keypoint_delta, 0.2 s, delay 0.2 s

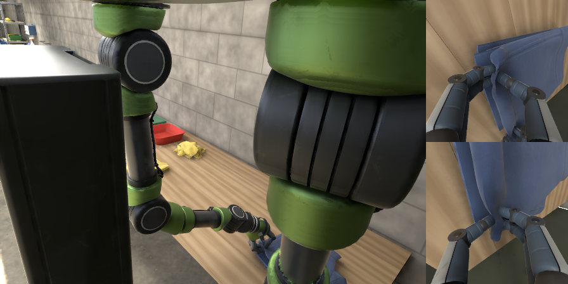R 362 782 649, 42 88 23, 76 -48 45, 1, tips 0 -9 142, 12 10 145, -12 10 145. L 256 783 821, 37 90 21, 90 -41 18, 1, tips 0 8 141, 12 -11 145, -12 -12 145. Base. Camera 850, 3 39 92, 100 -7 0

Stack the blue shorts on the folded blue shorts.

R490510497502500500496504496t500521489i500482491m500483492 L489511498496503498504499500t500481490i500517492m500517492 B500500500
